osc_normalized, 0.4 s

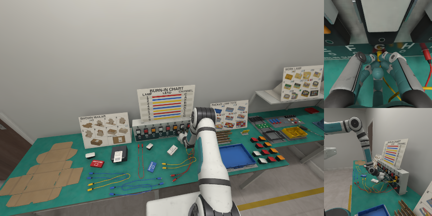R 708 -121 61, 77 -3 -63, -54 -56 -63, 18, tips 0 -16 146, 16 -6 147, 11 8 143, 12 -17 93, -2 -2 139. Base. Camera 28 172 1010, 76 -12 -64, -16 -99 0

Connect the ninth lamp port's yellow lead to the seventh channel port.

[-0.003, 0.000, 0.002, 0.000, 0.000, 0.000, 0.75, 0.000, 0.000, 0.000, -0.017, 0.011, -0.002, 0.083, 0.081, 0.046, 0.000, 0.000, 0.000, -0.126, -0.048, 0.085, -0.002, 0.000, 0.000]
